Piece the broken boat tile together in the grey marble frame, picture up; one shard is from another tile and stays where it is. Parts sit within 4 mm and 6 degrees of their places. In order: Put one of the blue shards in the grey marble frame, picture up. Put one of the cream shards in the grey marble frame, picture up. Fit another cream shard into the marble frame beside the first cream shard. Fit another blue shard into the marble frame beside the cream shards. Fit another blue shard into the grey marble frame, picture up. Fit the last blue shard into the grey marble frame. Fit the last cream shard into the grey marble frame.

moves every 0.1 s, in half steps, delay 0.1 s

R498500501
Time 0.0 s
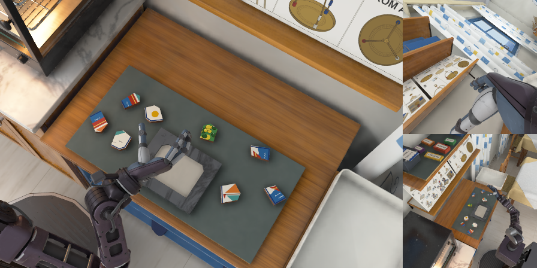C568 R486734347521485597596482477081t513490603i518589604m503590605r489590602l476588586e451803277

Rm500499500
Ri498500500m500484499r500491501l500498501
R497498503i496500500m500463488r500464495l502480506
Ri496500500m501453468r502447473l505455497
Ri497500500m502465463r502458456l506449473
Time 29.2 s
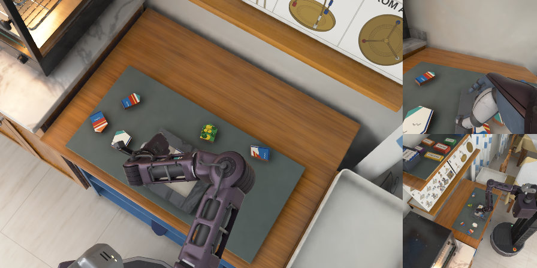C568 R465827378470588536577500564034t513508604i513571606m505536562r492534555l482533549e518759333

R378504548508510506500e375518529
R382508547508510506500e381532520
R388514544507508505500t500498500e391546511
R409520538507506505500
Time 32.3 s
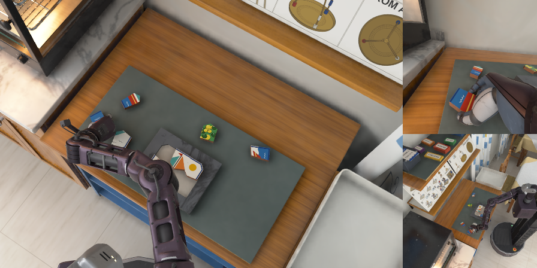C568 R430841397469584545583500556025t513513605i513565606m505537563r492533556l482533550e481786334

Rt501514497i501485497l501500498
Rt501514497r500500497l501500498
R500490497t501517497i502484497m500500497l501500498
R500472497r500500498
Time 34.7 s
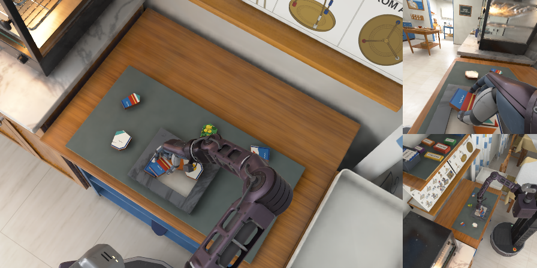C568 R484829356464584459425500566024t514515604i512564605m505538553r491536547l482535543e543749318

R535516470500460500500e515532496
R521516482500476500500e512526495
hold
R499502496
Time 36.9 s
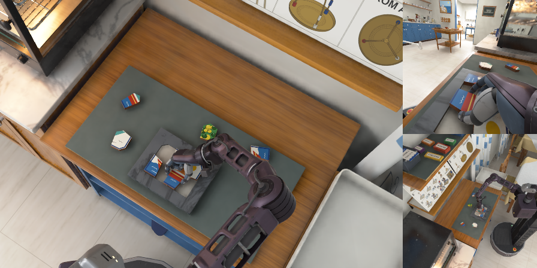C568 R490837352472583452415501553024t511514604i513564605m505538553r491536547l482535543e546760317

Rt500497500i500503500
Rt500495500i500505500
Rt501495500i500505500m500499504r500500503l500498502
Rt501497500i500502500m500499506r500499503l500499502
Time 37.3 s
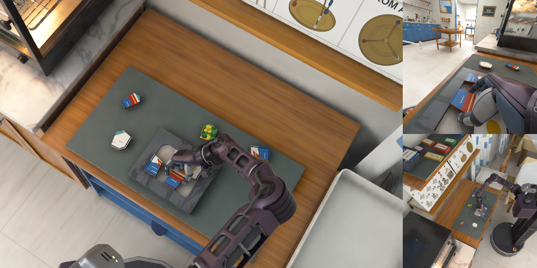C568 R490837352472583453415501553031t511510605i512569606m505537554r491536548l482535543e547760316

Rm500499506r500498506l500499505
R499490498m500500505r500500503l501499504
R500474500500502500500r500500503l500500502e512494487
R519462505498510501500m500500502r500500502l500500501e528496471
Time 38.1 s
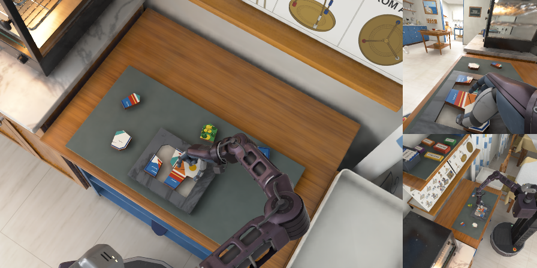C568 R504828356459581458429501571032t512509604i513570606m505536562r492534555l482533549e557762305

R604490525494550508500r500499501
R604494525495550509500l500500501
R603498526495550509500
R604500525496550508500
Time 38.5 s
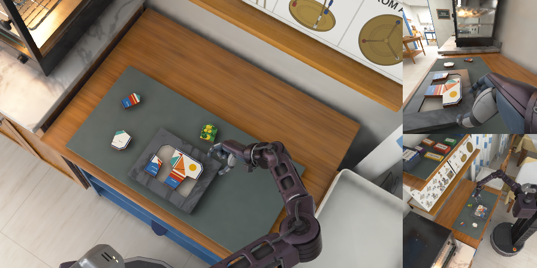C568 R524827362441576472457501590032t512508604i513571606m505537562r492533556l482533550e563765295

R604500525498550510500
R602504524498550510500
R602508524499552508500
R596510521499550508500
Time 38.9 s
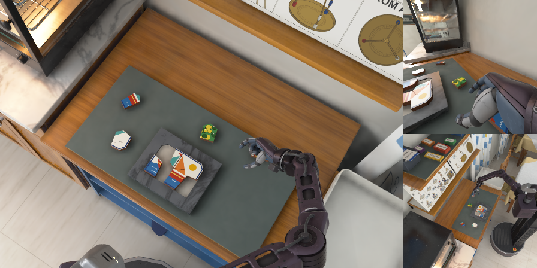C568 R545827368430571493491500600032t512508604i513571606m505537562r492533556l482533550e565768290

R592514519502546509500
R574518516501538507500
R550520513501526504500
R525516508501514502500
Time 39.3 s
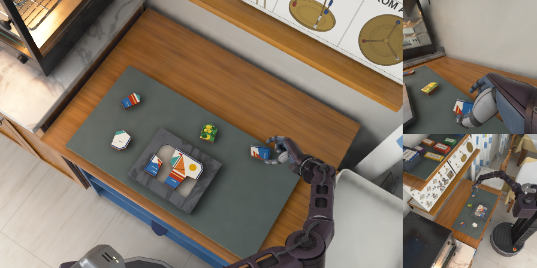C568 R560831372427567512517500599032t512508604i513571606m505537562r492533556l482533550e565773289

R510508502
hold
R496498498500502500500
hold
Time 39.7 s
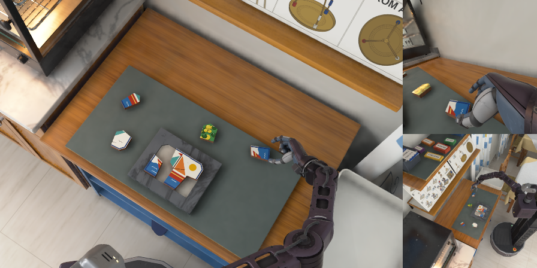C568 R562832372427567515520500598032t512508604i513571606m505537562r492533556l482533550e565774289

hold
R487506500
R474514503
R465526506
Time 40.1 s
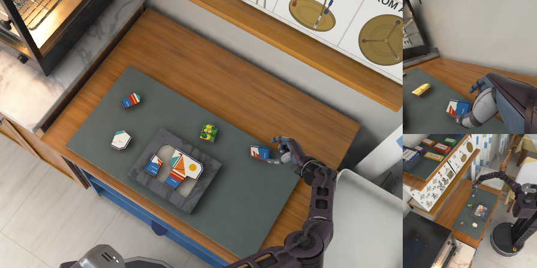C568 R560833372427567515520500598032t512508604i513571606m505537562r492533556l482533550e565774289

R467532504
R474532503t501505500i501495500m500500499r500500499l500500499
R486526502i500496500m499500500l500499500
R493516501i500494500m500500501
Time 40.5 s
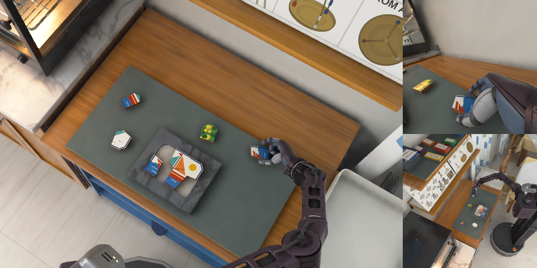C568 R555840373427567515520500598028t513512604i513567606m505537562r492533555l482533550e564778290

R497508500t500506499i500495499m500500499l501500500
R497504500t500503500i500496500m501500500
Rt500504500i500495500
Rt500503500m500500501
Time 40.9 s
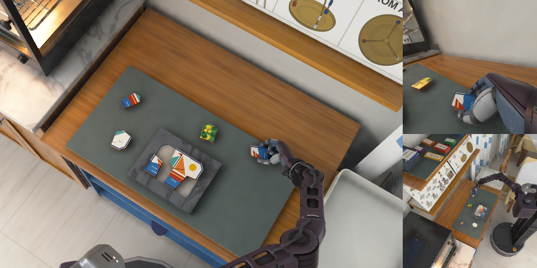C568 R555841374427567515520500598021t513516604i513562605m506536562r492533555l482533550e563779291

Rt500499500i500499500
Rt500505499i500495499m500500499
Rt500512498i501489498m500500497r500500498l500500498
Rt501516497i502486497
R499488498m500500497r500500497
R499472498t501515497i502485496m500500497l501500498
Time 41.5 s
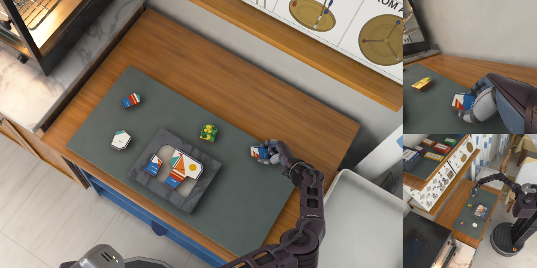C568 R555841374427567515520500598018t513518604i513561605m505537559r492533553l482533548e563778291

R497452497r500500498
R497436497m500500497r500500498l501500498
R496436498r500500498l500500498
R497450500
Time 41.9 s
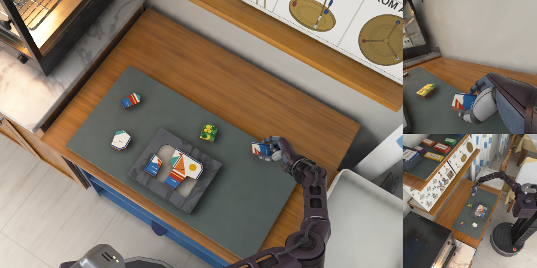C568 R555830373427567515520500598018t512518604i513560605m505537556r492533550l483533546e566772287

R497470500t502515497m500500498r500501498l500500498
hold
hold
Rm500501499r500501499l500501499
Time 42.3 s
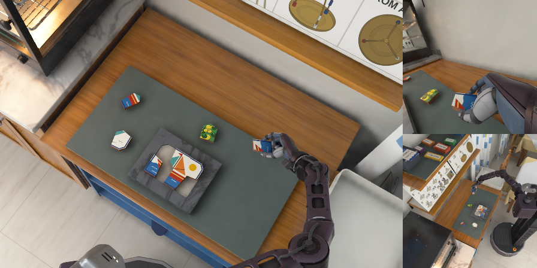C568 R555826374427567515520500598019t513517604i513560605m506537554r492535548l482534543e566769286

R499498498
hold
B500504498
Rm500500499r499501499l500501500 B500512495
B501522491
B501530487
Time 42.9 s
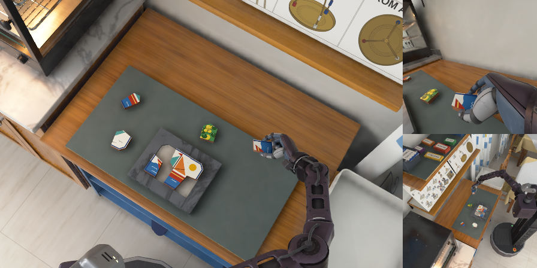C568 R554827373427567516521500598019t513517604i513560605m506538553r491535547l482535543e562769286

B501538483
B501545480
B502552478
B502557475
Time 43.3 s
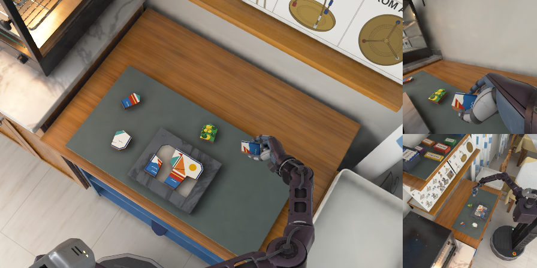C568 R543826371428567520526500596019t513517604i513560605m506537552r491536547l482535543e546769284

B503563473
B503566471
B503569470
B503571469
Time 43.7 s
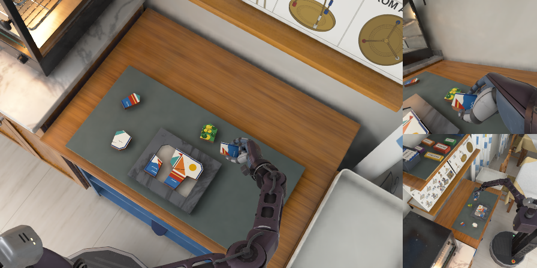C568 R526826370430567525534500594019t513517604i513560605m506538552r491536547l482535543e521769282

B504572469
B504572469
B503571469
Rt503516497 B503567470
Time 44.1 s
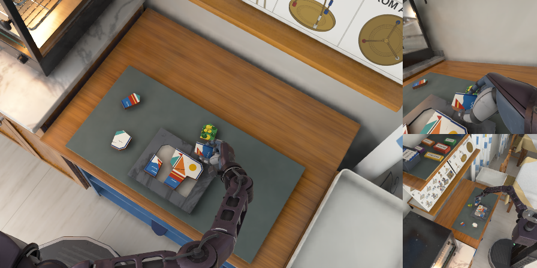C568 R507826370433567532543500590019t513517604i513560605m506537552r491536547l482535543e494769283

B503564472
B502560474
B502555476
B502548479
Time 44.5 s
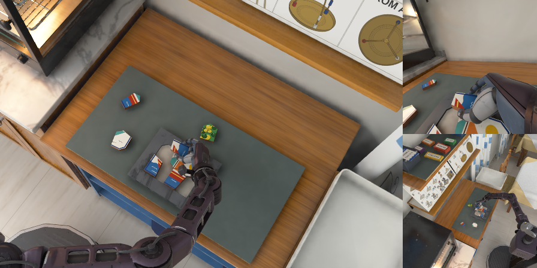C568 R490826371436567537550500587019t514518605i513560605m506537552r491536547l482535543e472770285

B502541482
B501533486
B500525489
Rt500515496 B500516493
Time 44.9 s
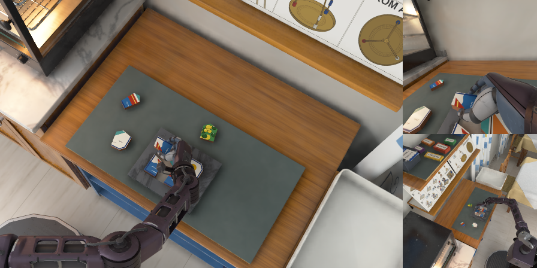C568 R480826372438567540554500584019t514518605i513560605m506537552r491536547l482535543e459770287

B500507497
hold
hold
hold
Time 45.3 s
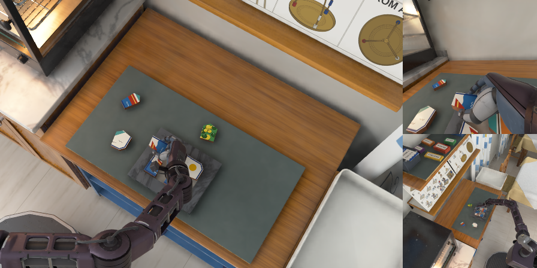C568 R479827372438567541555500584019t513518604i513560605m506537552r491536547l482535543e457770287

hold
hold
hold
hold
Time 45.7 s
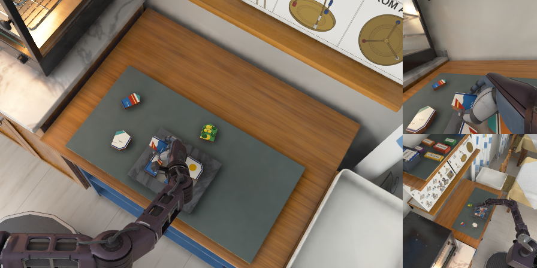C568 R479826373438567541555500584019t513518604i513560605m506537552r491536547l482535543e457769287

R497482500
R497464500
R497446500
R497438500
